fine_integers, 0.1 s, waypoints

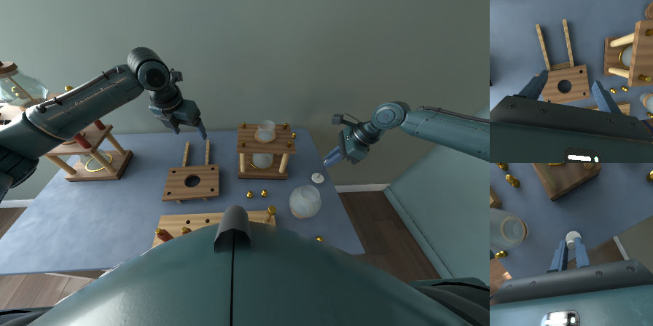R 455 -307 108, 11 32 -94, 95 -32 0, 15. L 515 147 203, 24 -9 -97, -34 -94 0, 84. Base. Head -3 50. Camera 106 -4 532, 64 -3 -77, -5 -100 0
45488,-30678,10816,-23672,-16968,-4218,1511,51472,14748,20256,30206,-5342,3993,8444,0,0,0,-506,8726

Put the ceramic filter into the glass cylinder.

45983,-30007,17156,-23676,-16966,-4240,1150,51462,14755,20268,30204,-5342,3996,8444,44,64,7,-471,8726
